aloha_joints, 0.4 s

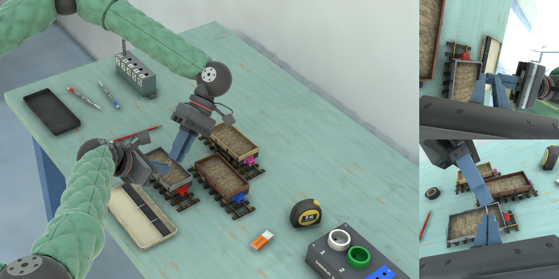R joints 106 9 -108 111 -142 52 89, 705 292 100, 62 53 -57, 65 -76 0, 1. L joints 108 59 -112 96 145 -81 -17, 734 313 126, -35 -64 -68, -54 -46 70, 14. Torso joints 523. Camera 864 -788 1144, -4 75 -66, 99 9 5
[1.892, 1.035, -1.962, 1.672, 2.538, -1.409, -0.288, 0.13, 1.848, 0.164, -1.890, 1.943, -2.476, 0.913, 1.558, 0.01, 0.523]

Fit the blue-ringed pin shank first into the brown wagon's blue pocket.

[1.891, 1.038, -1.965, 1.677, 2.538, -1.399, -0.284, 0.00, 1.848, 0.164, -1.891, 1.943, -2.477, 0.913, 1.558, 0.00, 0.524]
